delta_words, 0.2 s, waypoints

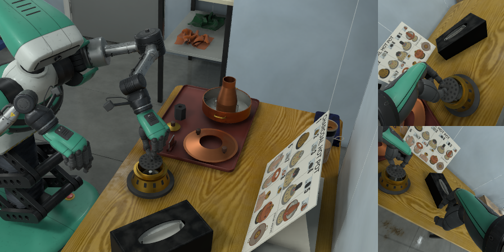R -255 816 923, 6 100 -2, 95 -6 -31, 13, tips 15 27 124, 15 66 126, 6 44 74, -10 40 66, -22 39 60. L -72 899 1087, 2 100 -2, -66 2 75, 2, tips 15 -33 124, 16 -55 126, 7 -45 63, -10 -43 56, -22 -41 51. Base. Camera 1017, 3 59 81, 100 -5 0

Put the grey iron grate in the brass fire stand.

R right 0 open 1t500500500i500500500m500501500r501500500l500500500 L left 1 down 3 tipnear 1 tipright 1 close 2t501488496i502512495m500500500r500500500l500500500 B500500500
